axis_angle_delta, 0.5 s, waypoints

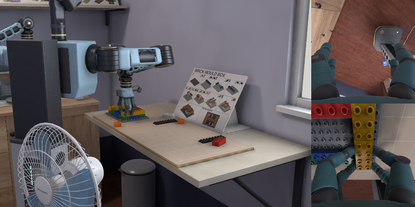R 430 -95 57, -1 -1 -100, -53 -85 2, 26, tips 19 -20 130, 19 22 131, -19 22 131, -19 -20 130. L 286 421 297, 0 0 -100, 0 -100 0, 112, tips 19 66 131, 19 -66 131, -19 -66 131, -19 66 131. Base. Camera -1151 -1038 510, 88 43 -22, 44 -90 -1

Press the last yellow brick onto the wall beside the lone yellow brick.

right position: -0.9 -3.8 2.5; rotation: 0.07 -0.09 0.99 1.3; gripper: 5.4; thumb: 0.0 -1.5 0.1; index: 0.0 1.3 0.0; middle: 0.0 1.3 0.0; ring: 0.0 -1.5 0.0
left position: 0.1 0.0 0.0; rotation: 0.81 -0.59 0.01 0.1
base: 0.0 0.0 0.0
